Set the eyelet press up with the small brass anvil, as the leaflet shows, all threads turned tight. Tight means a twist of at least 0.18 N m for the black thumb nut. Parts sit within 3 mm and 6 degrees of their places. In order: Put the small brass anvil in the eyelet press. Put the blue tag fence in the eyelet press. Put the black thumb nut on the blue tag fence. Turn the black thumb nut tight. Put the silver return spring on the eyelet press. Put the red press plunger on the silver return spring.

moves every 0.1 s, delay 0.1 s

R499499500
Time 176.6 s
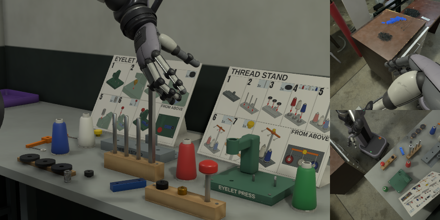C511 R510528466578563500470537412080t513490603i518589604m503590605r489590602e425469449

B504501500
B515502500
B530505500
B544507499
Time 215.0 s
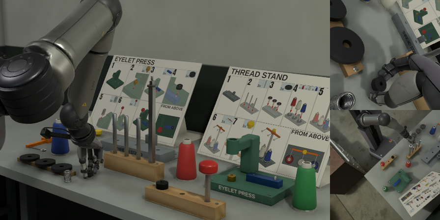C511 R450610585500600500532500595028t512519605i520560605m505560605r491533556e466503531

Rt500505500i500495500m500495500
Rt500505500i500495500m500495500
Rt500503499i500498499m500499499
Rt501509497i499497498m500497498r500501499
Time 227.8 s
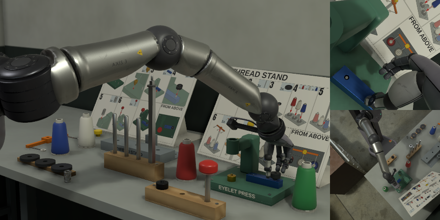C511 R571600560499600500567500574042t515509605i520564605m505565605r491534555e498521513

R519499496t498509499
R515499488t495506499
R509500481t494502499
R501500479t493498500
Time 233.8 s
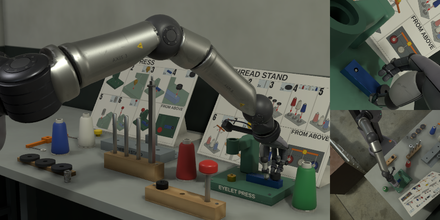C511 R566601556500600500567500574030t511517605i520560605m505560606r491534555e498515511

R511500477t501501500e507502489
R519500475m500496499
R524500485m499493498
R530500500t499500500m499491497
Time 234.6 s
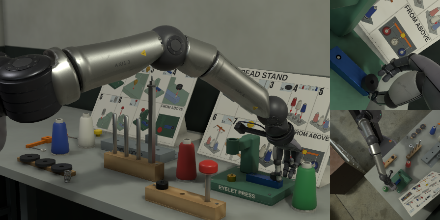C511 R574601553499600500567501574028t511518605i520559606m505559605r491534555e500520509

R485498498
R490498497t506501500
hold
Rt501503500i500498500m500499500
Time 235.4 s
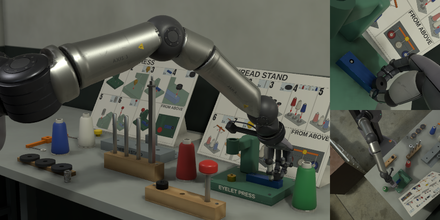C511 R569601553500600500567500574021t513522605i520556606m505556605r491534555e499515509

Rt501508498i499495499m500496499r500500499
Rt502520493i499490496m500492496r500500498
Rt503529488i498486495m499487494
Ri498486495r500500498
Rt503528488i497486495r500500498
Rm500487495r500500498
Rr500500498
hold
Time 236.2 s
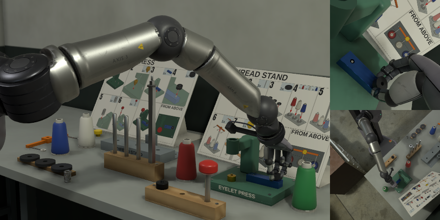C511 R569601553500600500567500574017t512524604i520554605m504554605r491534552e499515509

Rt504528488i498485495r500500498
hold
R499499500500502500500r500501498
R499499500500509500500
R499499500500517500500
R499499500500522500500r500501498
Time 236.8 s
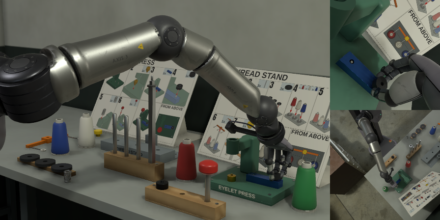C511 R569601553499600500569500573017t512524604i520554605m504554605r491535549e499515509

R500499499500524500500
R500499499500525500500
R500499499500525500500
R500499499499525499500t509528488m500487494
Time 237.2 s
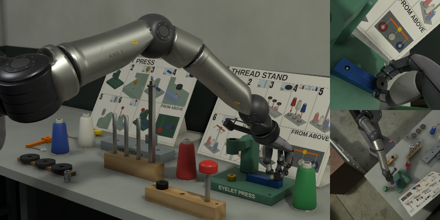C511 R569601553499600501584500554016t508525604i520553605m505554605r491536547e494515516

R500499499499525499500
R500499498499525499500t512528488i498487495
R500499498500525500500
R500499498500525500500
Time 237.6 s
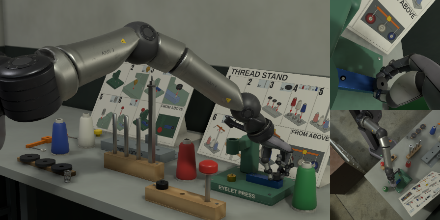C511 R569601553500600500595500530016t507525604i520552605m506554605r491536547e485520527

R500498499500526500500
R500498499500526499500t514528487
R499498499500526499500
R499499498499526499500
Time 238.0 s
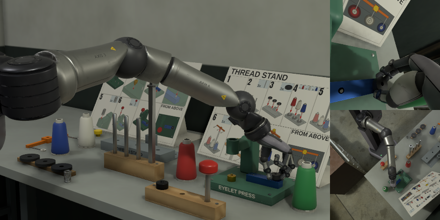C511 R569601553499600501600501503016t507525604i521552605m506554605r491536547e479529533

R499498498499526500500t516529487m498486493
R499498498499526500500
R499498498500524500500
R499498498500517499500t518529487i497487495
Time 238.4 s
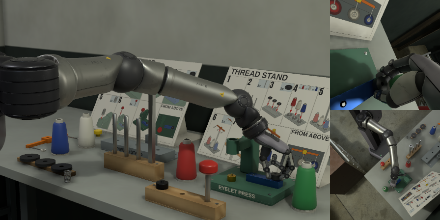C511 R569601553500600500597500477016t506525603i521552605m504554605r491536547e477537534

hold
Rt509528488i497489496
Rt499518492i497489495m501483492
Rt492508497i498490496m501487495
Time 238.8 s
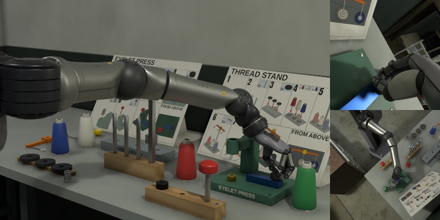C511 R571601554501600500593499463000t525543597i520547604m504552604r491536547e479540534

hold
R494495497t492508497m499487495
R494492497t492509496i498489496m499486494
R495489497500500501500i498488496
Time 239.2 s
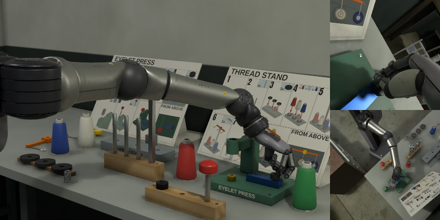C511 R571601554501600500593499463000t525544598i519547604m506551605r491536547e479539534

R494486498t492510495i498487495m499485493
R494484498500500501500i498486495
R494484498t494511494i498486494m498485492e500497501
R494488499t494505497i499489496m498489494r500500501
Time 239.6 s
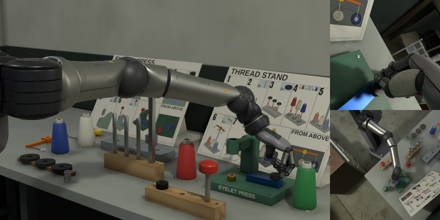C511 R571599553501600500593500462000t523545598i518548605m507550605r491536547e478538534

Rt492490503i501503499m500507501r500499504
Rt490474505i502514500m501519505
Rt491472505i502515501m501523505r500498506
Ri501514501m500516503r500499505
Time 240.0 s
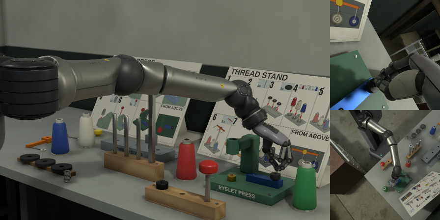C511 R569596553500600500593500463002t517535601i519551604m506548603r491535550e478538534

Rt498490501
Ri500503500r500500502
hold
hold
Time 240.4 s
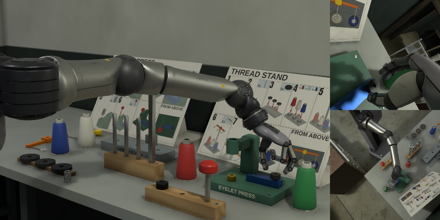C511 R570596553500600500593500463037t513515604i520565605m506564606r491534555e478537534

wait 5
R498498499
hold
hold
hold
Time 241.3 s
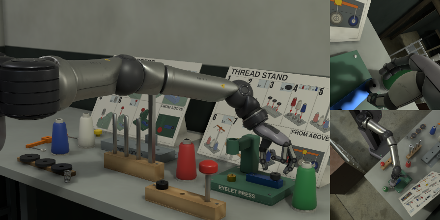C511 R569596553500600500593500463038t512514605i520565605m506564606r491534555e478537534

R499503500
R499506500
R499510500
R499510500
R499508499
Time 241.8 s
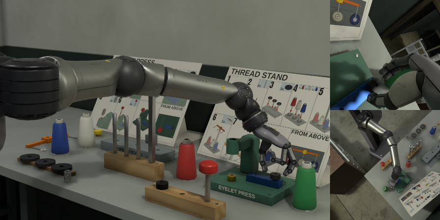C511 R569598553500600500593500463038t512514605i520565605m506564606r491534555e478538534

R499506499
hold
hold
hold
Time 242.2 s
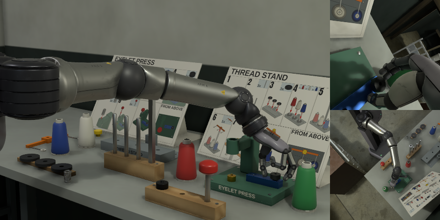C511 R570600553500600500593500463038t512514605i520565605m506564606r491534555e478540534

hold
R499499500500492500500t500504500i500499500m499498500
R499499500500485500500t501511498i500495499m499495498r500500499
R498499500500478500500t500504500i500498500m500498500r501500500
R498499499500476499500t500499500i500499500r500500501
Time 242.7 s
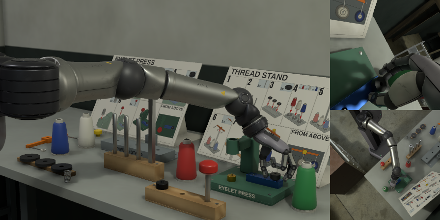C511 R570601553500600500595500468032t513518604i520563605m505562605r491534555e478539534

R498499499500475499500r500500501
R499499499500475500500
R499499499500475500500
R499498500500475500500e514473488
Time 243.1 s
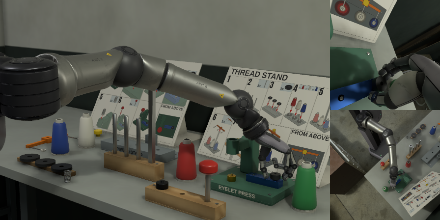C511 R569601553500600500600500495032t513517604i520562605m506562606r492534556e478532534

R498498500500474500500
R498498500500474500500
R498499500500474500500
R499499500500474500500
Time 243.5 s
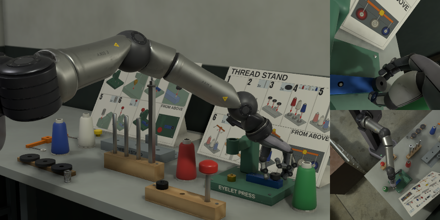C511 R569601553500600500597500522032t513517604i520562605m506562606r492534556e483523530

R499498500500474500500
R499498500500475500500
R498498500500475500500
R498498500501475500500m500499499e521496472
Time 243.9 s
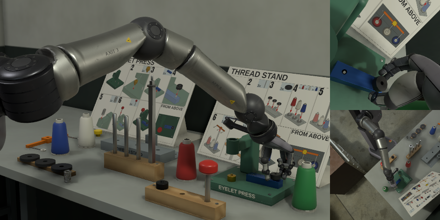C511 R569601553499600500588501548032t513517604i520562605m506562606r492534556e491516520

R499498500501476499500t500505500i500498500m500497499r500500499
R499498500501479499500t500501500m500498500
R499498499500485499500t500506499i500497499m500497499
R499498499500492500500t500499500i500499500m500500501
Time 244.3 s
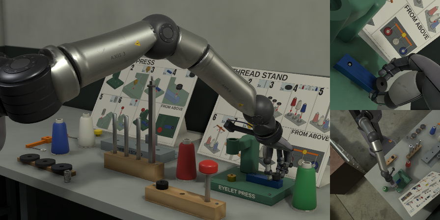C511 R569601553500600500572500569028t513520604i520561605m505560605r492534555e497515512

R499499499m500501500r500500501
Rt500502501i500498501m500497501
Ri500496500m500495500
Rt500505500i500495500m500495500
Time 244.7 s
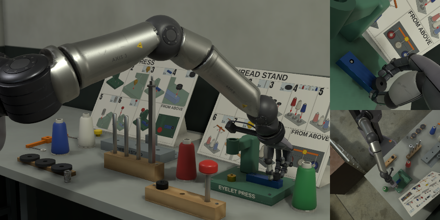C511 R569601553500600500567500574027t513520604i520559605m506559605r492534556e498515510

Rt500503500i500494500m500494500
Rt500500499i500495500m500499500
Rt500507498i500498499m500497498r500500499
Rt501519494i499493497m499492496r500500498
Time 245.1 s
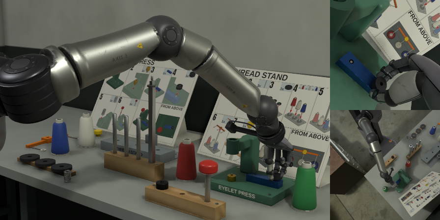C511 R569601553500600500567500574021t513521605i520554606m506555606r492534556e498515510

Rt503528489i498488495m499487494r500500497
Rt503529488i498487495m499486494
R499498500r500500498
Rt501521493i499490497m500490496r500500498
Rt500519493i499491497r500500498
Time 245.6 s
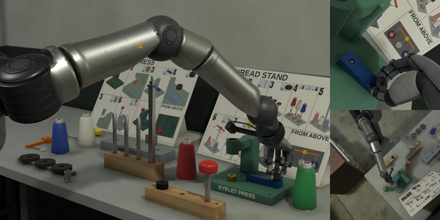C511 R569601553500600500567500574017t514524604i520554605m505554605r492534552e498515510

Rr500500498
Rt501523492i498490497m500489496r500500498
Rt501526490i498488496m500488495r500500498
R499498500500504500500t501528489i498487496m499486494r500501498
R499498500500511500500t501528488i498487495r500501498
R499498500500517500500
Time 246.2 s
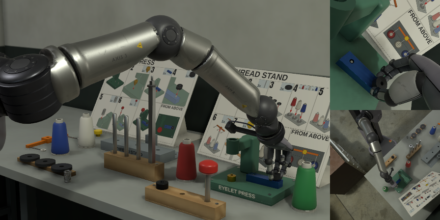C511 R569601553500600500569500573017t514524604i520554605m505554605r492534549e498515510

R499499500500521500500r500501499
R500499499500523500500t501521493i498492498m500489496r500501499
R500499499500524500500t503519494m500490496
R500499498500524499500t505522492i498491498m500488495r500501499
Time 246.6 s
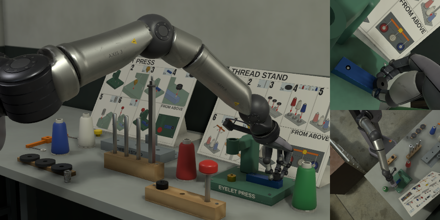C511 R569601553499600500583501556017t510524604i520553605m505555606r492536547e494515516

R500499498500524499500t507525490i498490496m500486493
R500499497500525499500t508528488i498490496m499485493
R500499497500525500500
R500498497499525500500t511528488
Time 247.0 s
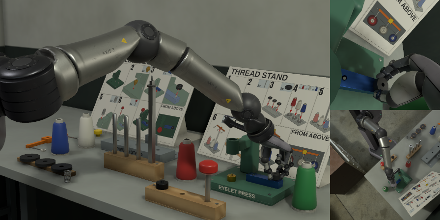C511 R569601554500600501594500533016t506525604i519551604m505556605r492536546e487518525

R500498496499525500500t513528489m499483493
R500498496499525500500
R500498495499525499500t515528488m500482492
R500498496500522499500
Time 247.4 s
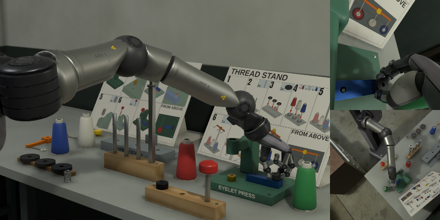C511 R569601554499600501600501508015t505526603i520550604m504556606r492536546e480527532

Rt517527488
hold
Rt519528488m497482491
R499498495499502500500
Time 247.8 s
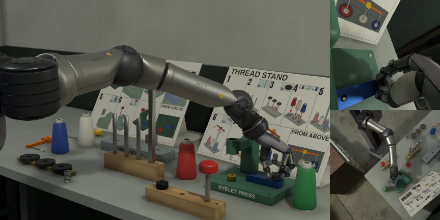C511 R569601554500600501600500493014t504526603i520550604m507556606r492536546e477532534

Rt521528487
R499498499500500500500
hold
Rt519529487i497490496
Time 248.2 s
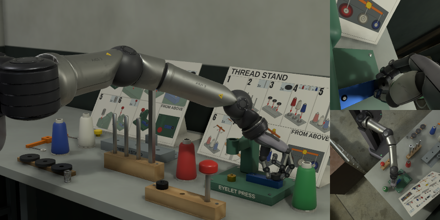C511 R569601554500600501600500493015t507525604i520550604m504556605r492536546e477532535

hold
R499499500500500500500
hold
Rt494517492i499491497m501483494
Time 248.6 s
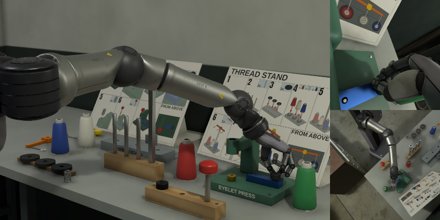C511 R570601555501600501600499494000t525543598i518547603m503554604r492536546e477532534

Rt491506498
hold
Rt492506497i499491497m501484493
Rt492506496m500483492
